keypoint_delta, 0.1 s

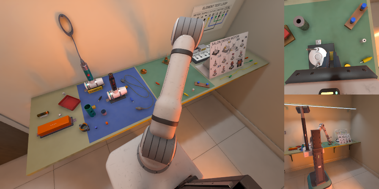R 307 699 695, 34 93 17, 44 0 -90, 10. Base. Head -31 53. Camera 751, 0 80 60, 100 0 0

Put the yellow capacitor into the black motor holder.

R500508500504500491495500509
